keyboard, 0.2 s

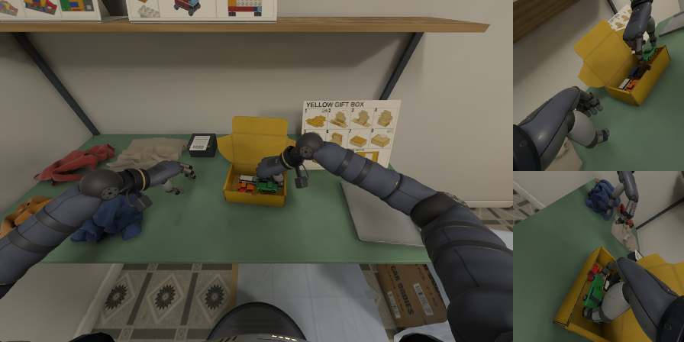R 38 475 390, 1 99 14, -99 0 13, 46, tips 15 5 124, 15 87 125, 6 45 63, -10 42 56, -22 41 51. L -236 444 369, 19 94 27, -54 34 -77, 36, tips 15 -21 124, 21 -73 126, 4 -72 125, -12 -73 121, -28 -75 110. Base. Head 0 46. Camera 576, 0 72 70, 100 0 0

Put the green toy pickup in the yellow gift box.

R> d2 f30 w10 x15 L> x1
